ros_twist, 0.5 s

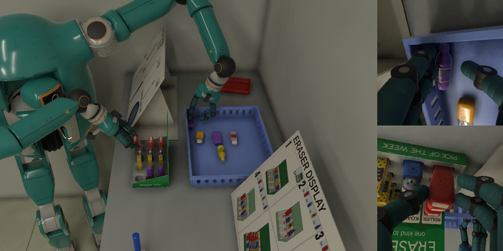R 263 246 66, 12 59 -80, -99 13 -5, 27, tips 0 -20 146, 12 26 146, -12 22 145. L 196 506 45, -24 -32 -92, 54 74 -40, 25, tips 0 32 144, 12 -13 156, -12 -9 156. Base. Camera 1104 35 862, -68 34 -65, 43 90 2

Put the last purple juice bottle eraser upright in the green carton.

right_twist: {linear: {x: 0.002, y: 0.026, z: -0.012}, angular: {x: -0.40, y: -0.01, z: -0.02}}
right_gripper: {position: 0.013}
right_thumb: {thumb_x: 0.000, thumb_y: 0.000, thumb_z: 0.000}
right_index: {index_x: 0.000, index_y: 0.000, index_z: 0.000}
right_middle: {middle_x: 0.000, middle_y: 0.000, middle_z: 0.000}
left_twist: {linear: {x: 0.009, y: 0.011, z: -0.002}, angular: {x: 0.07, y: -0.05, z: 0.00}}
left_gripper: {position: 0.025}
left_thumb: {thumb_x: 0.000, thumb_y: 0.000, thumb_z: 0.000}
left_index: {index_x: 0.000, index_y: 0.000, index_z: 0.000}
left_middle: {middle_x: 0.000, middle_y: 0.000, middle_z: 0.000}
cmd_vel: {linear: {x: 0.000, y: 0.000}, angular: {z: 0.000}}
